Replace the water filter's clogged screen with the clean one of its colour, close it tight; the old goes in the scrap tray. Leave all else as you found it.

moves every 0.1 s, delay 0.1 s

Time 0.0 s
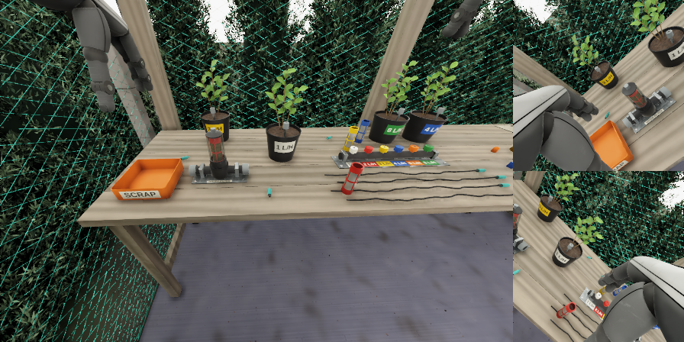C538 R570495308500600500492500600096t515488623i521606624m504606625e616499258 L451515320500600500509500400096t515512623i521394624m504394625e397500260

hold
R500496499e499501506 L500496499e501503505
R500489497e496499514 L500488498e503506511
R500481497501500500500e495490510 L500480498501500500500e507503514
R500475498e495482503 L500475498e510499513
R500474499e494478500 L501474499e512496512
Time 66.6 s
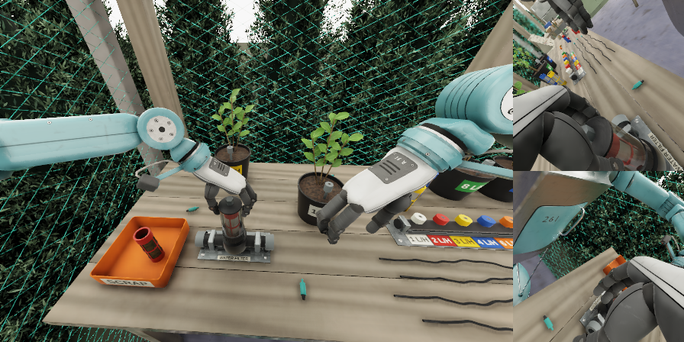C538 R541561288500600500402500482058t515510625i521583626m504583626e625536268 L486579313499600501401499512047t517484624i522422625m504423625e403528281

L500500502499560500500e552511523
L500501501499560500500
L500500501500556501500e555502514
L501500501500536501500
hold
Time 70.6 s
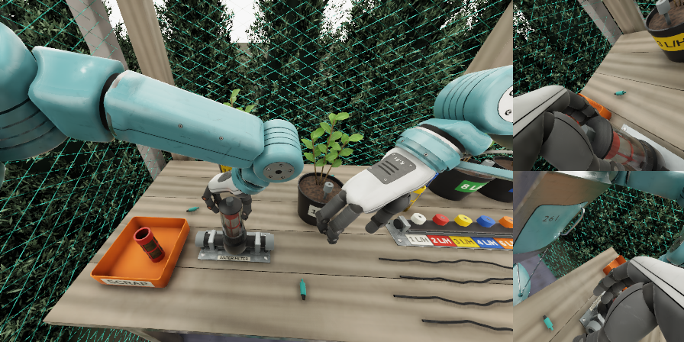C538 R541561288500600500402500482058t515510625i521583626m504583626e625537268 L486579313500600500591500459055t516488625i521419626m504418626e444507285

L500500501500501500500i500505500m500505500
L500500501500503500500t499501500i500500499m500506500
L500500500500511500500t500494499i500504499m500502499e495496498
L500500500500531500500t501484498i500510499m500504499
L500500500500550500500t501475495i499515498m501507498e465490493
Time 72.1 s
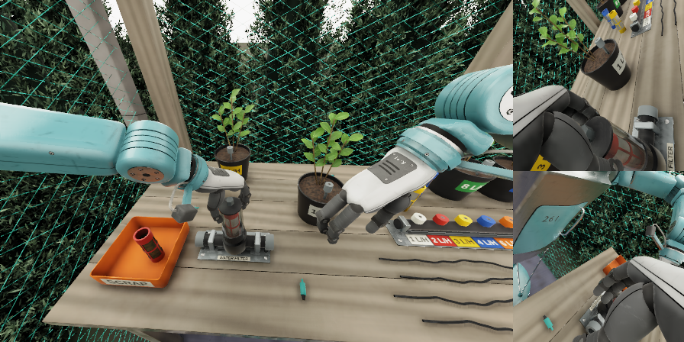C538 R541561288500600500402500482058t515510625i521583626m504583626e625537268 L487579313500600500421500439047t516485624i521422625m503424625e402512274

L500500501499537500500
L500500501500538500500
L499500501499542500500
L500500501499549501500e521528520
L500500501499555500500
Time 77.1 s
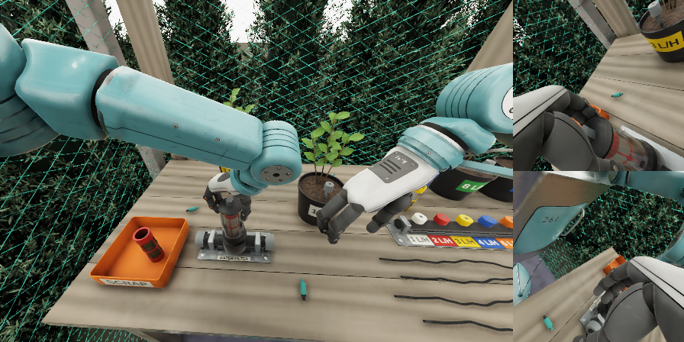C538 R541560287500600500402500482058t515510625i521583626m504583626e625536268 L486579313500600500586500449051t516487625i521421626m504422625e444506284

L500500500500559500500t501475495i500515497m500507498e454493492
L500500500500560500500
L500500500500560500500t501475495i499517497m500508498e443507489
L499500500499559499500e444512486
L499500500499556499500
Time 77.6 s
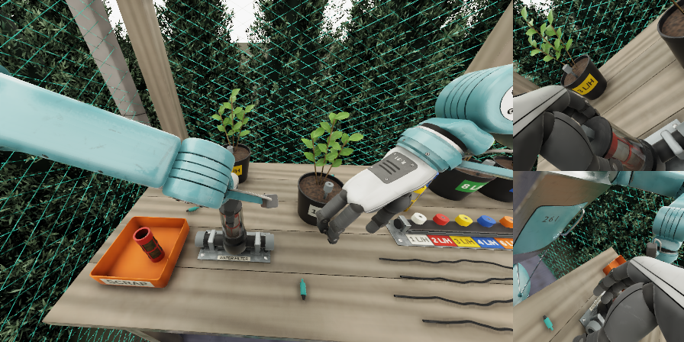C538 R541561288500600500402500482058t515510625i521583626m504583626e625536268 L487579313500600500497500400047t516485624i521422625m504423625e420505280

L499500500500552500500e462512486
L499500501500546500500e475508489
L499500501500539499500
L499500501500536499500
L499500501499536500500e492519503
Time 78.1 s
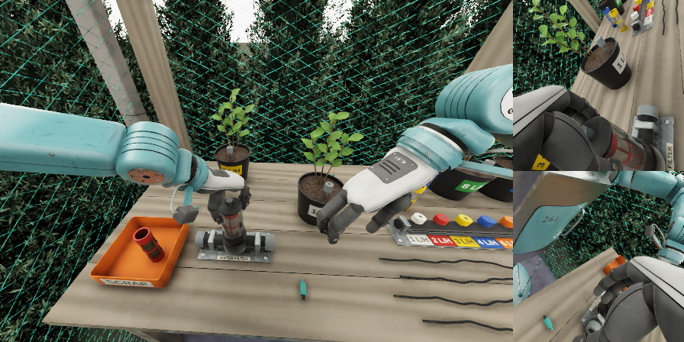C538 R541560288500600500402500482058t515510625i521583626m504583626e625536268 L487579313500600501422500438047t516484624i521422625m503423625e402511274

L500500502499537500500
L500500502499538500500
L499500501499540500500e508531515
L500500501499547500500
L500500501499554500500e532525523
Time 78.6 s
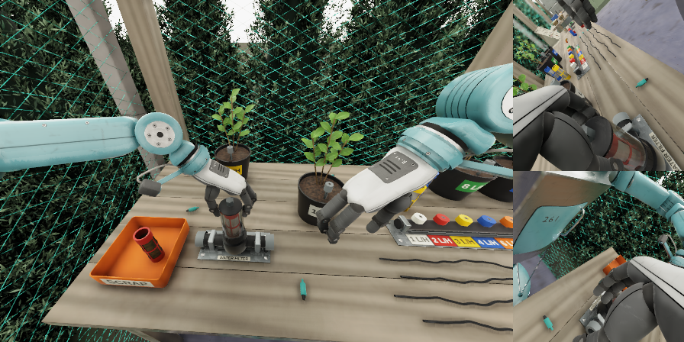C538 R541560288500600500402500482058t515510625i521583626m504583626e625536268 L486579313499600501400499504047t517484625i521422625m503423625e401525279

L500500501499559500500t499476495
L500500501499560500500e553510523
L500500501499561500500
L500500501499555501500e555500513
L501500501499533501500
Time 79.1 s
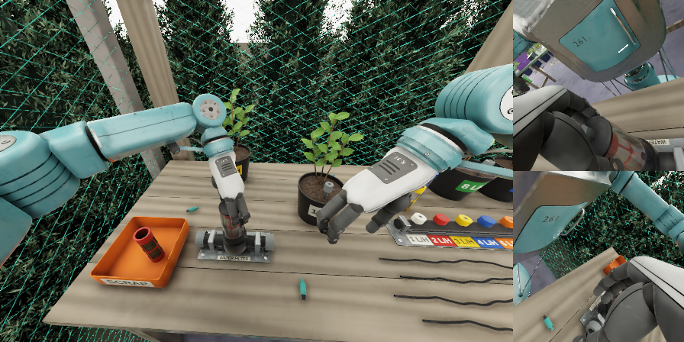C538 R541561288500600500402500482058t515510625i521583626m504583626e625536268 L486580313501600500456500590047t516484625i521422625m503423625e424534290

L501500501500512501500
Lt498476495m501508498
hold
Lt499483497i500512498m501506499
Lt500495500i500504500m500502500
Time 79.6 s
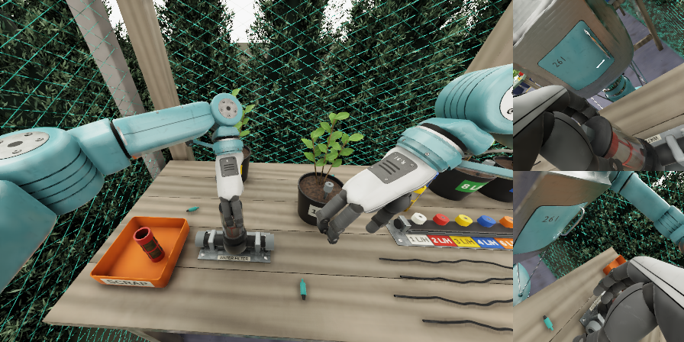C538 R541561288500600500402500482058t515510625i521583626m504583626e625536268 L486580313500600500475500597047t516484624i521422625m504423625e432534292

L501500501500497500500t501501500i500499500m499500500
L501500500500493500500t500501500m499499500
L500500500499485500500t500502500i499499500m500498500
L500500500499467500500t500502500i499498500m500498500
L500500500500450500500t500503500i500497500m500498500e453496488
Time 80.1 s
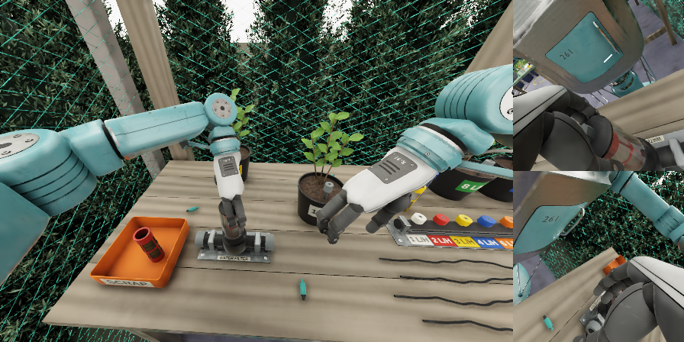C538 R541561288500600500402500482058t515510625i521583626m504583626e625536268 L487580313500600500459500591053t516487625i521419626m504420625e429534291

L500499500500442500500t500502500i500498500
L500499500499440500500i500499500e449487477
L500499499499442499500i500501500
L500499499500445499500e468473476
L501499499500452499500t499500500m501500500e481465479
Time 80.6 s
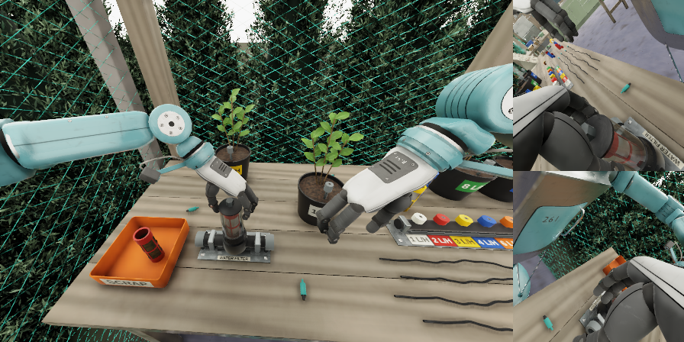C538 R541560288500600500402500482058t515510625i521583626m504583626e625536268 L486580313499600500401499511056t516489625i521417626m503419625e405529282

L501499499500460498500e495461483
L500500500499464499500
L500499500500465499500t500499500
L500500499500465500500e512470492
L500500500499466500500e507491500
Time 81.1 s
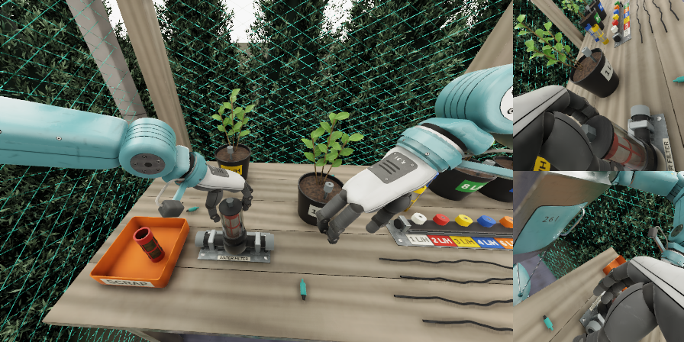C538 R541561288500600500402500482058t515510625i521583626m504583626e625536268 L486580313500600500418500443056t515489625i521418626m504419625e403509273

L500501501500463500500e506511510
L500500501500454500500e514513516
L501499501500445499500
L502499501501441499500e547490517
L501499501501440500500e556486514
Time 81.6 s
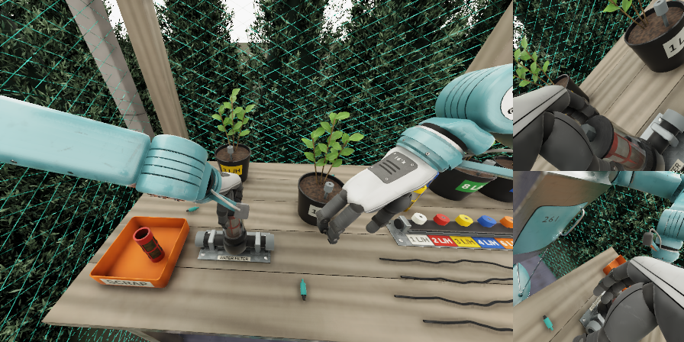C538 R541560288500600500402500482058t515510625i521583626m504583626e625536268 L486580313500600499487499401055t515488625i521418626m504419625e411509278

L500500501500440501500
L500500500500440501500
L500501499500440501500e550501506
L500500499500446500500e542502503
L501499500500467500500
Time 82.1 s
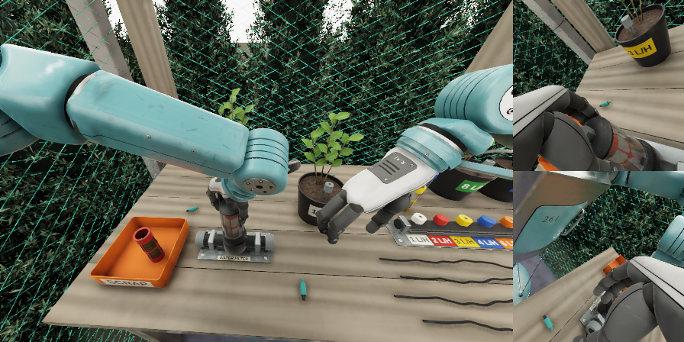C538 R541561288500600500402500482058t515510625i521583626m504583626e625536268 L486580313500600500582500442056t515489625i521418626m504419625e439506284

hold
hold
L500501499
Lt500497500i500503500m500503500
Lt500495500i500505500m500505500
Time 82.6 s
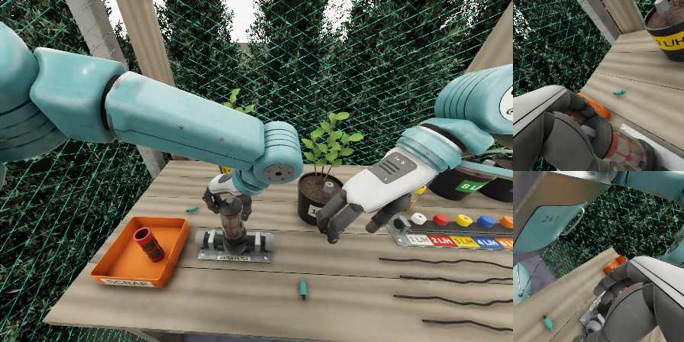C538 R541561288500600500402500482058t515510625i521583626m504583626e625536268 L487580313500600500591500459055t515488625i521418626m504419625e444507285

L500500501500501500500i500505500m500505500
L500500501500502500500t500500499i500501500m499500500
L500500500500508500500t501488498i500507499m500503499
L500500500500528500500t502476495i500514497m500507498e483492496
L500500501500547500500t502469493i500519496m501510497
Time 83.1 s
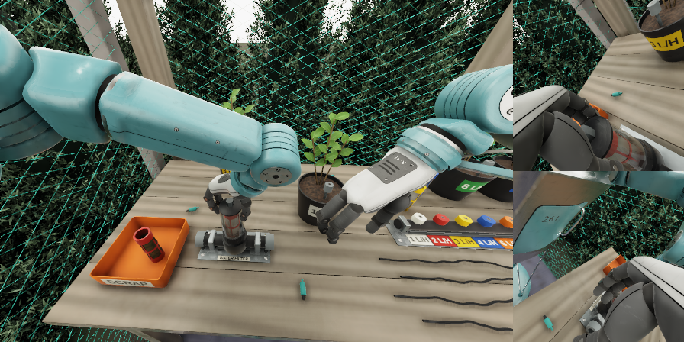C538 R541561288500600500402500482058t515510625i521583626m504583626e625536268 L487580313500600500586500449049t515485624i521422625m504422625e444507284

L500500501500556500500e457492492
L500500501500557500500t502469493i499520496m500511498
L500500500500557500500
L500500500500557499500e445510487
L499500500500556499500
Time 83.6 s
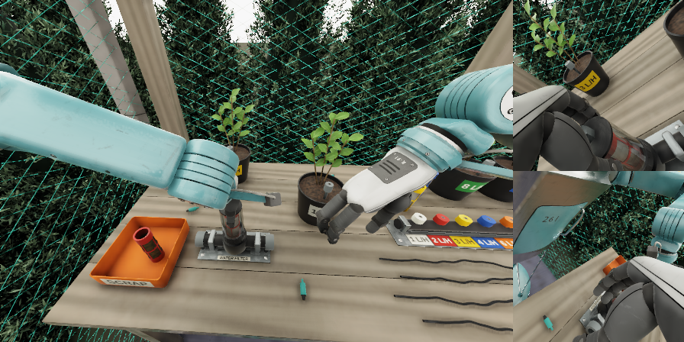C538 R541561288500600500402500482058t515510625i521583626m504583626e625536268 L487580313500600500502500400047t515485624i521423625m503424625e422505281

L499500500500554500500e457513485
L500500500500548500500e472506487
L500500501500541499500
L500500501500537499500
L500500501500537500500e487529505
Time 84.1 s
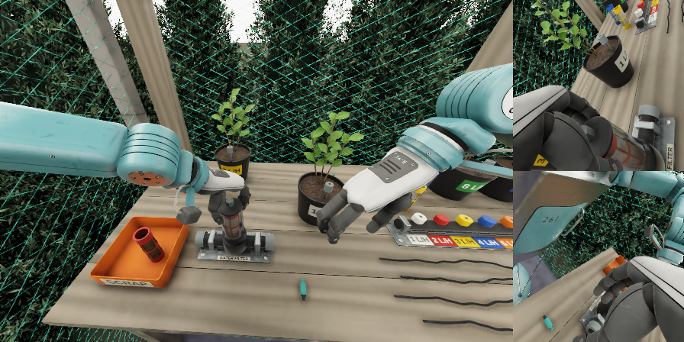C538 R541560288500600500402500482058t515510625i521583626m504583626e625536268 L487580313500600500424500435047t516485624i521423625m503424625e403510274

L500500501500537500500e491544511
L500500501500538500500e496554514
L499500501500543500500e508550517
L499500501500550500500
L500500501500555500500t500469492m501510497
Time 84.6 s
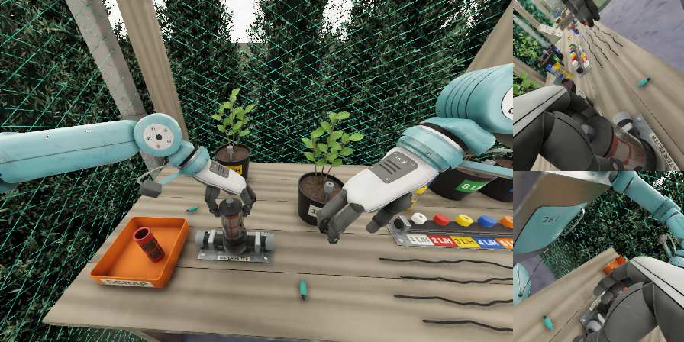C538 R541560287500600500402500482058t515510625i521583626m504583626e625536268 L487580313500600500400500502047t517484624i521422625m503424625e400531279

L500500500500557500500
L500500500500542500500t495470492
L500500499500519500500e517499507
L499500498500506501500t488471492i502522495m502508498
Lt486471492
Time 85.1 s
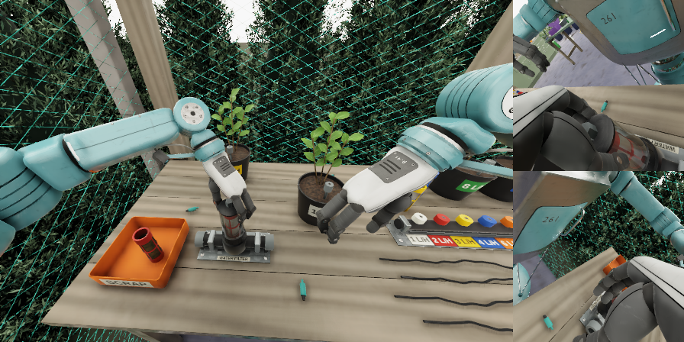C538 R541560287500600500402500482058t515510625i521583626m504583626e625536268 L487580313501600500422501563045t525483624i519421625m503425625e415539288

Lt492473494i501520496m502507498
L498500498500499500500t495488498i500509499m501503499
L498500498500494500500t500501500i499500500m500499500
L499500498500493501500t500501500i500499500
L499500499500493501500t500501500i500499500m500499500
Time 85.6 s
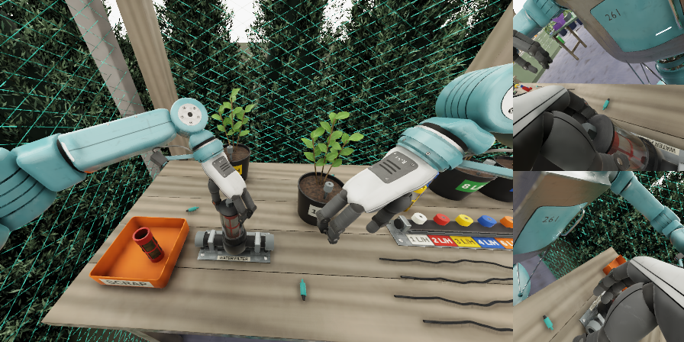C538 R541560288500600500402500482058t515510625i521583626m504583626e625536268 L487580313501600500418500558049t525485624i519420625m502424625e414538287

L499500499500495500500t501501500i500498500m500498500
L499500499500497500500t501503500i500496500m500497500
L500495500500498500500t496510500i501491500m501489500
L500487500t493513500i501487500m502484500
L500477500t493512500i502489500
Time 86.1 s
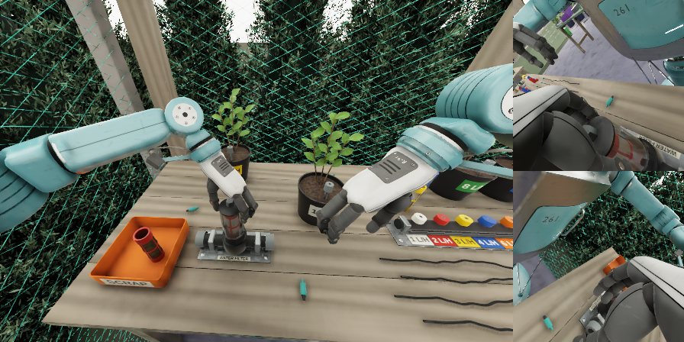C538 R541560288500600500402500482058t515510625i521583626m504583626e625536268 L487578313500600500415500552064t523492624i519412626m503415625e412538286

L500468500t495507500i501495500e504482500
L500460500t497503500i501500500e506477500
L500455500t498500500e506477499
L500460500e508479500
L500469500
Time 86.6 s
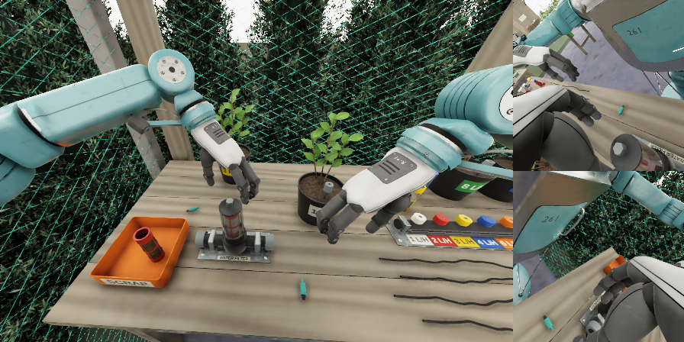C538 R541561288500600500402500482058t515510625i521583626m504583626e625536268 L486559313501600500414500552081t516501624i521406626m504406625e414529286

L500482500t499500500
L500493500
L500499500
hold
hold
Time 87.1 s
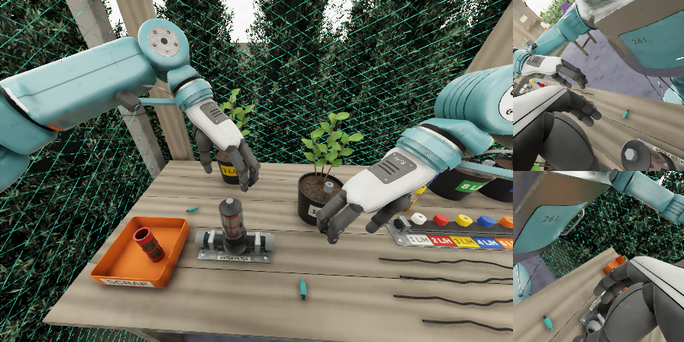C538 R541561288500600500402500482058t515510625i521583626m504583626e625536268 L487553313500600500415500552081t515501624i521406626m504406625e415524286

hold
hold
hold
hold
hold
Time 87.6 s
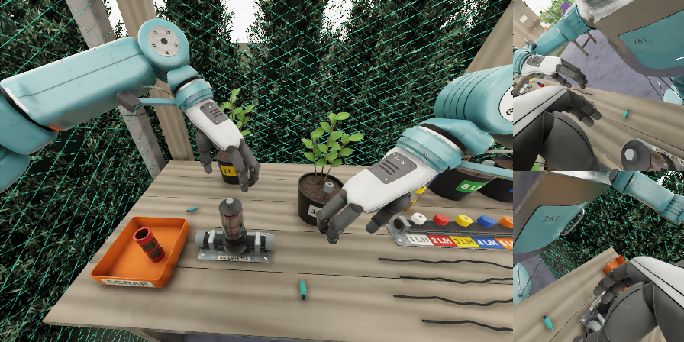C538 R541561288500600500402500482058t515510625i521583626m504583626e625536268 L486553313500600500414500552081t515501624i521406626m504406625e415524286

done
